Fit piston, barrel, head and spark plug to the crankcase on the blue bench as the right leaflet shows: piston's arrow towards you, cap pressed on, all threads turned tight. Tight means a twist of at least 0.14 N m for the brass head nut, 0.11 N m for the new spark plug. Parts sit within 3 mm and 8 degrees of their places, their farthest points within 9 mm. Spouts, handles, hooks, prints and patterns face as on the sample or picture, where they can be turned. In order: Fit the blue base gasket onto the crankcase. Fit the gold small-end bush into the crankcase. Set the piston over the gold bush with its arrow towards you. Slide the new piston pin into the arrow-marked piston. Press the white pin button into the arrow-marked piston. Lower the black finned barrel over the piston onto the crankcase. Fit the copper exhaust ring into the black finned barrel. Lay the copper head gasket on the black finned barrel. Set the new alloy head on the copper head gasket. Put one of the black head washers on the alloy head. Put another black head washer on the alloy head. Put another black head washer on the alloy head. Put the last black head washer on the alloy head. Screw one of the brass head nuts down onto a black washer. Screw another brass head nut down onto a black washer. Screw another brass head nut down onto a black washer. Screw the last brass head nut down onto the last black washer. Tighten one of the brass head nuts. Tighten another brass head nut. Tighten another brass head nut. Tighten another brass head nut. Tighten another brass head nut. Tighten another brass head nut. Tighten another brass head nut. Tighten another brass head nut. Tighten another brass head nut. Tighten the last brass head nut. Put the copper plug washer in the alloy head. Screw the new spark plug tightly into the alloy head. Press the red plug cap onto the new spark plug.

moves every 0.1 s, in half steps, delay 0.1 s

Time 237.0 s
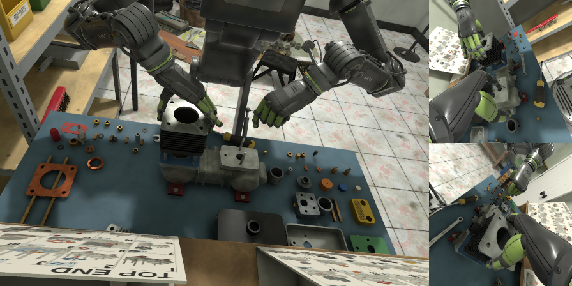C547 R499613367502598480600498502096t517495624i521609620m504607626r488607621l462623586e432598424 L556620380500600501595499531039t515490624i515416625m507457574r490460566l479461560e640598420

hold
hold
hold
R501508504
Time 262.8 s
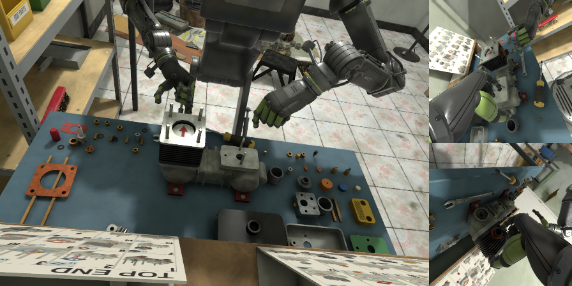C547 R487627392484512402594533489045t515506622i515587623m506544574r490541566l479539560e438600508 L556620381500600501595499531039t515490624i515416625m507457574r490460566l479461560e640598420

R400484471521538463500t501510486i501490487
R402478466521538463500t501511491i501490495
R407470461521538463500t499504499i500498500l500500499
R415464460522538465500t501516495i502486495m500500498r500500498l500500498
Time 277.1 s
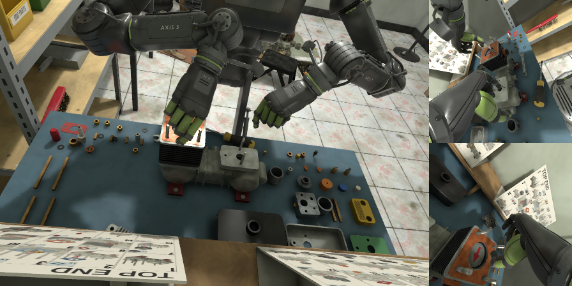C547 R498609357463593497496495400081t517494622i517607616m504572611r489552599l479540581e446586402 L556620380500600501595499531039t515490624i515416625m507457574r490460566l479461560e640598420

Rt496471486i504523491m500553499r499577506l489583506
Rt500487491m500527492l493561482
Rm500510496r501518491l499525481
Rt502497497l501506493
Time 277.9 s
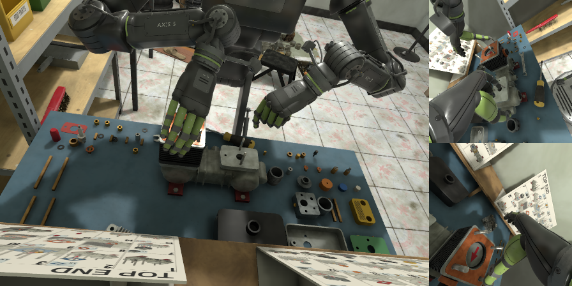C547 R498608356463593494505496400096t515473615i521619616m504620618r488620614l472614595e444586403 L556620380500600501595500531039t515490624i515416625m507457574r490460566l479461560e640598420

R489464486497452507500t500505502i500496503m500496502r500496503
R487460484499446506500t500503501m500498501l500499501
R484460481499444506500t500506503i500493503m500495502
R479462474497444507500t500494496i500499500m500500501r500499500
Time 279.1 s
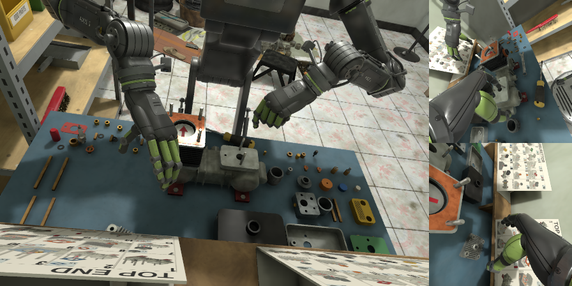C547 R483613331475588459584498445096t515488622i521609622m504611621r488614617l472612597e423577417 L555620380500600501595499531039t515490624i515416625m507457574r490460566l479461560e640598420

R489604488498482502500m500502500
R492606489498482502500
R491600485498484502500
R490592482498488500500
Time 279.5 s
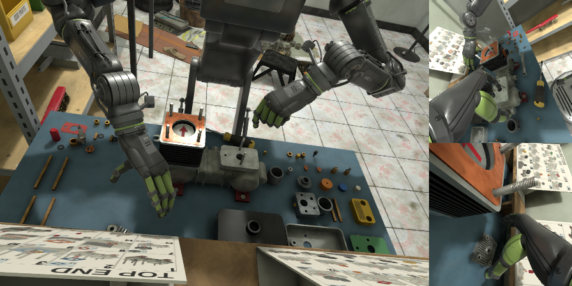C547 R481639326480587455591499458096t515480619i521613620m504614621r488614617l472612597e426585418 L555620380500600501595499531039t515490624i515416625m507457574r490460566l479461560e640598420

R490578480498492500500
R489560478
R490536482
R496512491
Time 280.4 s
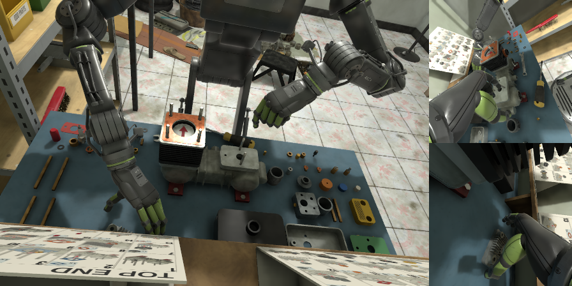C547 R479654321482587454592499462096t515480619i521613620m504614621r488614617l472612597e433590415 L555620380500600501595499531039t515490624i515416625m507457574r490460566l479461560e640598420

R492518479
R490516480
R492516479
R492516481
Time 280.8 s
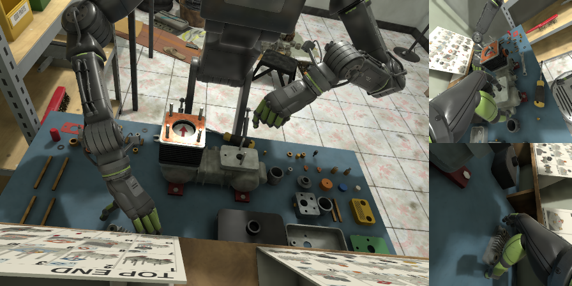C547 R477658316482587454592499462096t515480619i521613620m504614621r488614617l472612597e438592412 L555620380500600501595499531039t515490624i515416625m507457574r490460566l479461560e640598420

R496510491
hold
hold
hold
Rt500505503i500495503m500495503r500496503l500490506
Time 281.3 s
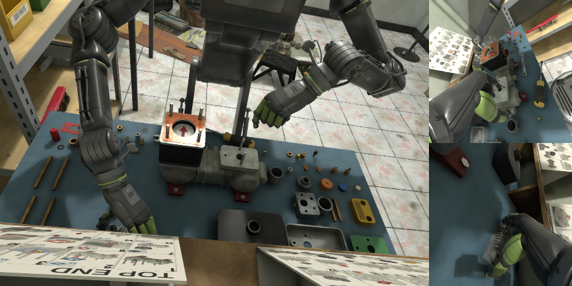C547 R476660313482587454592499462096t515480619i521613620m504614621r488614617l472612597e440593411 L555620380500600501595499531039t515490624i515416625m507457574r490460566l479461560e640598420

hold
Rt500505503i500494503m500495503r500495503l500494504
R501496504t500505502i500498500m500495502r500494502
R497496517t500500499i500499500m500495501r500494502
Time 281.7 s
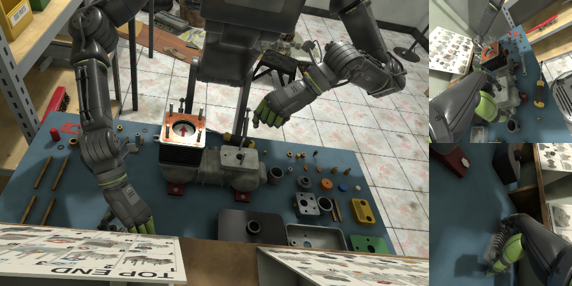C547 R476660313482587454592499462096t515483621i521610622m504609624r488609620l472603603e440593411 L555620380500600501595499531039t515490624i515416625m507457574r490460566l479461560e640598420

R498498531500502500500t501500499m500495500l500498501
R496498540500504500500t500501501i500501500m500501500r500499500l500499500
R496498540500504500500t500513504i500496501m500498501r500498501
R496498540500504500500t500525505i500490503m500495501r500496501e472490522
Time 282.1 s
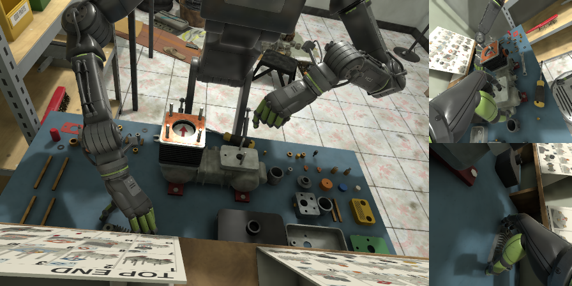C547 R475660321481587454592499460096t515488623i521608622m504607625r487607621l472601603e434592416 L556620380500600501595499531039t515490624i515416625m507457574r490460566l479461560e640598420

R496498540500506500500t501530503i499487503m500491501l500501500
R495498538i499490502
R497498535500504500500t501521498i500484503m500486499r500496501l501493504
R496496521t501524494i500476500m500474498l501487506
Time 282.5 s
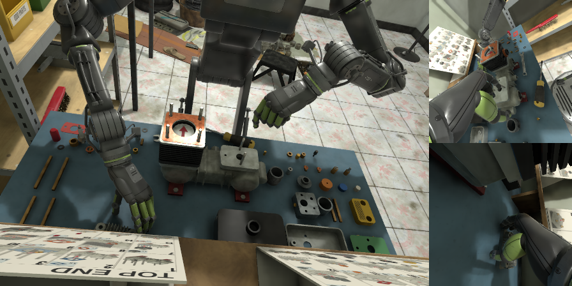C547 R474660328480587455590499457065t516517626i520595626m504599626r487604622l472602603e429591420 L556620380500600501595499531039t515490624i515416625m507457574r490460566l479461560e640598420

R498498509t501520493i500477498m500477498r500497501l501478505
Rt500508497i500487497m500486499r500499500l500481502
Rt499500500i500493498m500490500l500482500
Rt499492503i501500500m500495501r501500500
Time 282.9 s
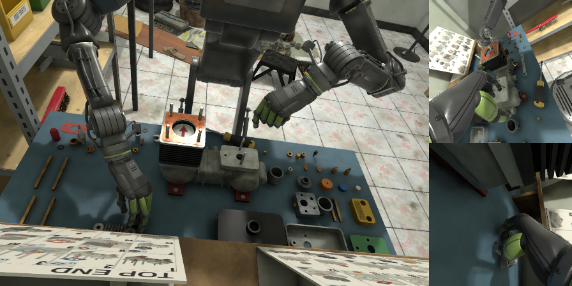C547 R473660329479587455590499456019t516538620i520570624m504573624r487604622l473577609e427591422 L555620380500600501595499531039t515490624i515416625m507457574r490460566l479461560e640598420

Rm500497501l500494500
Rt500496502i500501501m500498501l500496500
Ri500500501m500498500
Rt500501500i500499500l500498500
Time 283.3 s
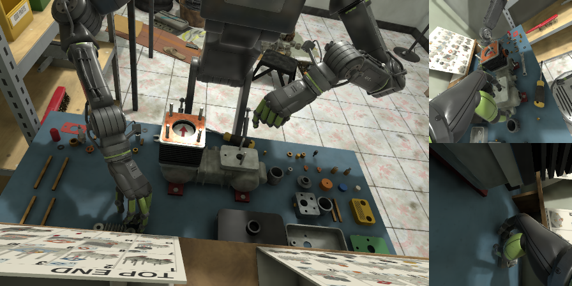C547 R473660329479587455590499456022t516531623i521569625m504567625r488605622l472568609e428591422 L555620380500600501595499531039t515490624i515416625m507457574r490460566l479461560e640598420

Rt500502500i500498500m500498500l500498500
Rt500503500i500498500m500498500
Rt500504499i500497500
Rt500505498i500496499m500497499l500498500
Rt500505498i500496499
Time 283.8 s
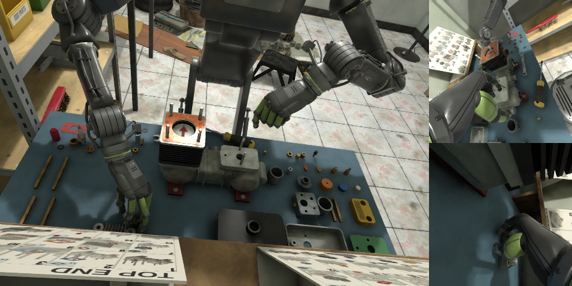C547 R474660329479587455590499456015t516535622i521566624m504565625r488604622l472566609e428591422 L555620380500600501595499531039t515490624i515416625m507457574r490460566l479461560e640598420

Rt500505499i500497500m500497500
Ri500498500m500499500
Ri500498500m500499500l500499500
Rt500498501i500500501l500498500
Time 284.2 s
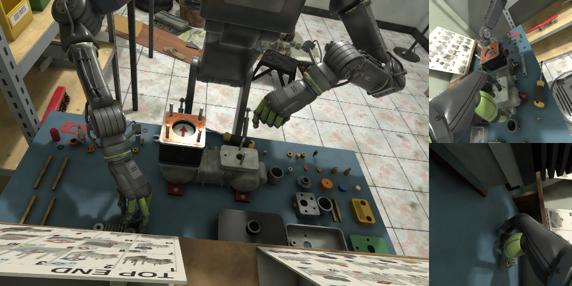C547 R474660329479587455590499456008t516539622i521562625m504562624r488604622l472563609e428591422 L555620380500600501595499531039t515490624i515416625m507457574r490460566l479461560e640598420

Rt500499501i500499500m500499500
Rt500497501i500501500l500498500
Rt500499500i500500499m500499500
Ri501500500m500499500
Ri500500501
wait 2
Rt500501500i500500499
Rt500503500i500499499m500499500
Rt500504499i500498499
Ri500499500
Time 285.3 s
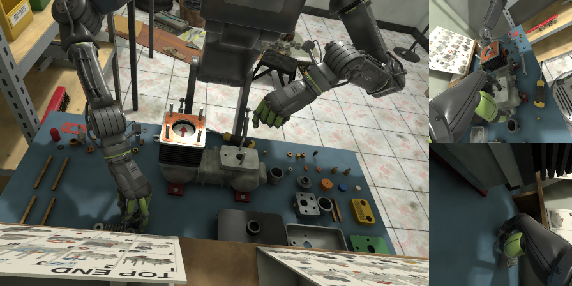C547 R473660329479587455590499456005t516540622i521561624m504560624r488604622l472561609e428591422 L555620380500600501595499531039t515490624i515416625m507457574r490460566l479461560e640598420

Ri500499500m500499500l501499500
hold
Rt500501500i500499500
Rt500503500i500498500m500499500l500499500
Rt500504499m500498499
Rt500505498i500497499m500498499l500499500
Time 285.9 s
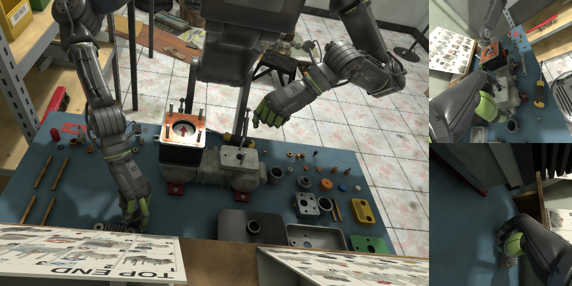C547 R473660329479587455590499456000t516544621i521559624m504558624r488604622l473560609e428591422 L555620380500600501595499531039t515490624i515416625m507457574r490460566l479461560e640598420

Rt501505498i500496499m500497499r500499500l500498500
Rt501505498l500499500
Rr500498500
Rt500498501i500499500m500501501r500499500l500499500
Rt499491504i500503501m500503502r499500500
hold
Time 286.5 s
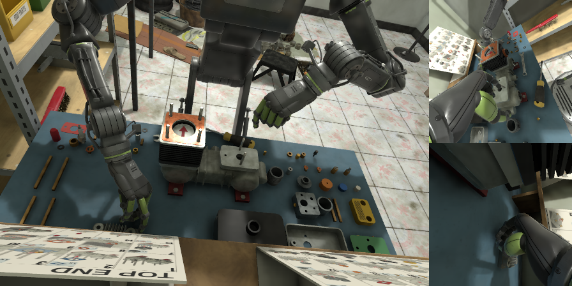C547 R473660329479587455590499456000t516544621i521558624m504556624r488604622l472558609e428591422 L555620380500600501595499531039t515490624i515416625m507457574r490460566l479461560e640598420

Rt500497501i500501500m500500501r500499500
Rt500502499i500499500m500498500l500499500
Ri500499500
hold
hold
hold
Rr500499500
hold
hold
Rr500498501
hold
hold
Rr500499500
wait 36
R501492504t500499500i500501500m500502500l500501500
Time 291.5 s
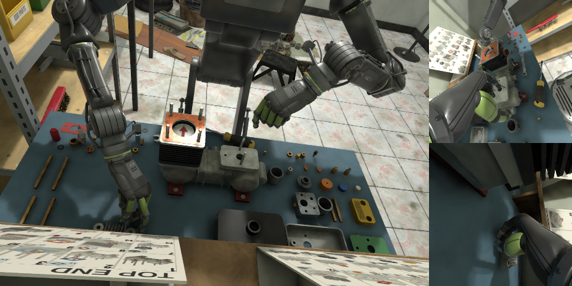C547 R474660329479587455590499456000t515542622i521558624m504556625r488604622l472557609e428591422 L555620380500600501595499531039t515490624i515416625m507457574r490460566l479461560e640598420

R501484504t499482504i500516503m500517503r500502499l498514502
R501482504500498500500t499455502i500540501m500538502r500508497l497538497
R500482502500496500500t500445496i500545496m500552495r500511496l498546491
R498484500500492500500t501458492i500536492l501531490
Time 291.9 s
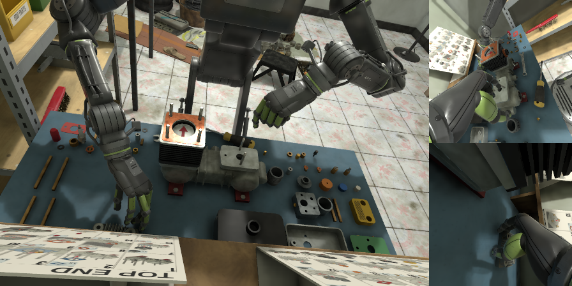C547 R473657330479587455590499457059t514512626i521587627m504584628r488609620l469584610e427590422 L555620380500600501595499531039t515490624i515416625m507457574r490460566l479461560e640598420

R495486497500488500500t500479493i500518494m500520494l503514493
R493488495500486500500l503505496
R495490493500486500500t501498499
R495492493500484500500t500499500m500501500l500504497
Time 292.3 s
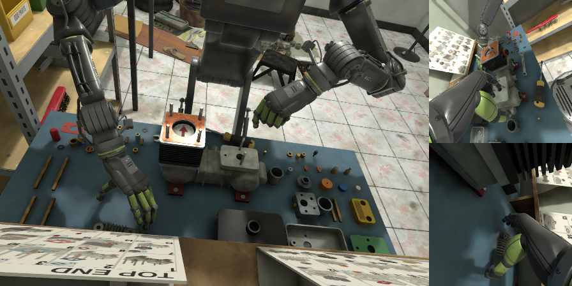C547 R472655328484587453594499467096t515481619i521613620m504613621r488615617l473606601e426587421 L555620380500600501595499531039t515490624i515416625m507457574r490460566l479461560e640598420

R495490493500484500500l499506495
R493490493500484500500
R495492493500484500500l499504497
R495492493500484500500l499504497
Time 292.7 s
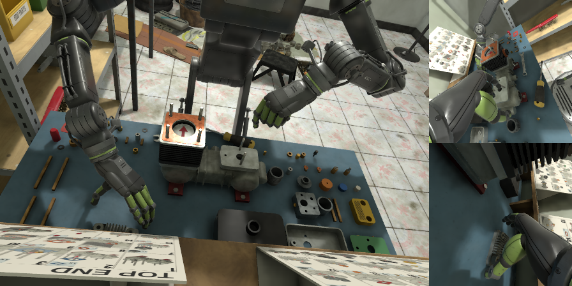C547 R471653326491587452598499479096t515480619i521613620m504614621r488615617l473609599e427588420 L555620380500600501595499531039t515490624i515416625m507457574r490460566l479461560e640598420

R497492494500484500500
hold
R500496500e501494494
hold
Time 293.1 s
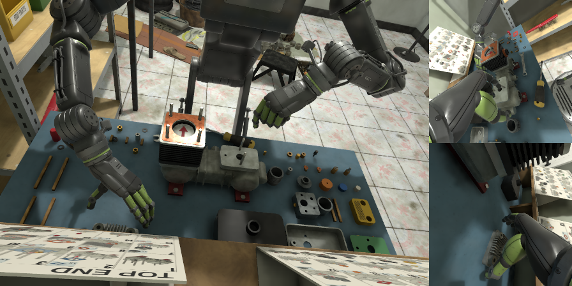C547 R471653325495587451599498486096t515480619i521613620m504614621r488615617l472610598e429588418 L555620380500600501595499531039t515490624i515416625m507457574r490460566l479461560e640598420

hold
R498506490498496500500
R493514477498492502500
R495516473500490502500
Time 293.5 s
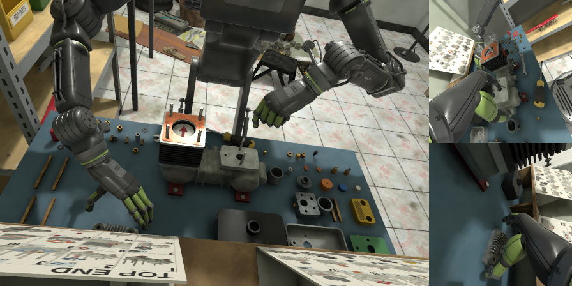C547 R470654323496587450599499489096t515480619i521613620m504614621r488615617l472610598e431589416 L555620381500600501595499531039t515490624i515416625m507457574r490460566l479461560e640598420

R497514472500492500500
R497514476
R497514476
R499512476
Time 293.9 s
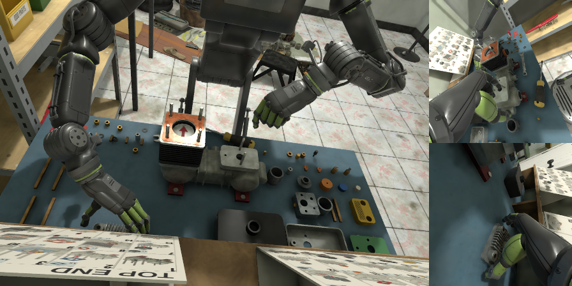C547 R469658316498587450600498493096t515480619i521613620m504614621r488615617l472610598e440591410 L555620380500600501595499531039t515490624i515416625m507457574r490460566l479461560e640598420

R500510478
R500504488
R502500498
hold
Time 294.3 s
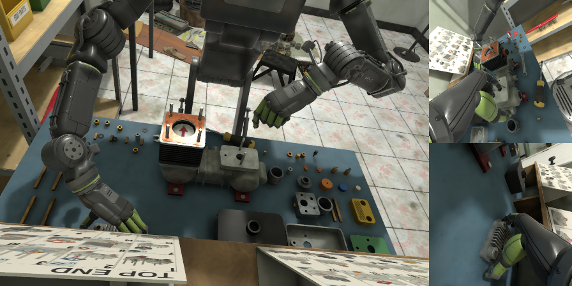C547 R469660313498587450600498493096t515480619i521613620m504614621r488615617l472610598e446591406 L555620380500600501595499531039t515490624i515416625m507457574r490460566l479461560e640598420

hold
Rt500505503i500495503m500495503r500494503l500491506
hold
Rt500505503i500494503m500495503r500495503
Rt500505502i500499500m500495502r500495502l500496502
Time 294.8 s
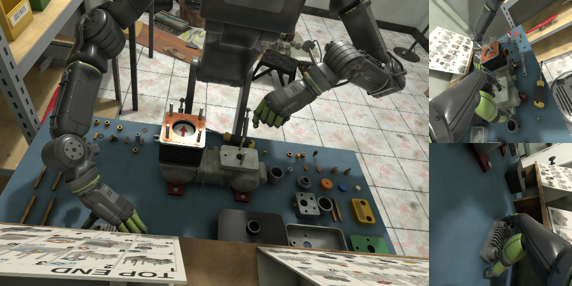C547 R470660313498587450600498493096t515484621i521611622m504610624r488609620l472602603e446591406 L555620380500600501595499531039t515490624i515416625m507457574r490460566l479461560e640598420

R498498502t501500499i500500499m500495501r500495501l500496502
R498498502500498500500m500495501r500495500
R500498502m500494500r500495500l500502499
Rt500504501i500499500m500498500r500498501l500504498
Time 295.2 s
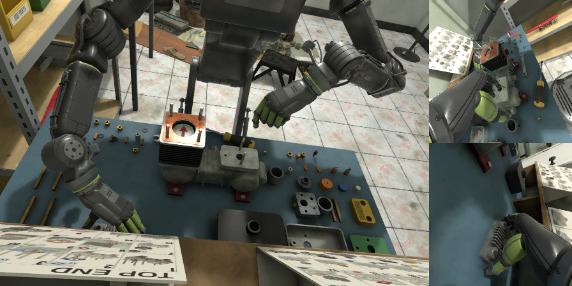C547 R469660313498587450600499494096t515484621i521610621m504605625r488604621l472598605e446591405 L555620380500600501595499531039t515490624i515416625m507457574r490460566l479461560e640598420

Rt500519505i500492503m500495501
Rt500532505i500486504m500492501r500499501
R501496504t501533503i500485504m500488501r500494501
R503498514500502500500t501532503i500485504m500487501
